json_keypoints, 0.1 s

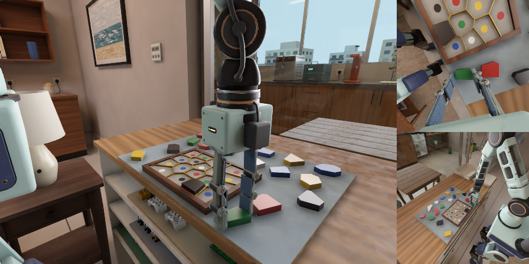R 350 -135 39, 0 0 -100, 99 -13 0, 48. Base. Camera 105 -328 271, 62 73 -29, 76 -66 -2
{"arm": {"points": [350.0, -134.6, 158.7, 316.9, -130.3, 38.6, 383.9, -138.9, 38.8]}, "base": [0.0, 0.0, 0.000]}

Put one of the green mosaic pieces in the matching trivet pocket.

{"arm": {"points": [349.9, -134.6, 167.7, 321.5, -130.8, 47.5, 379.3, -138.3, 47.8]}, "base": [-0.1, 0.0, 0.000]}
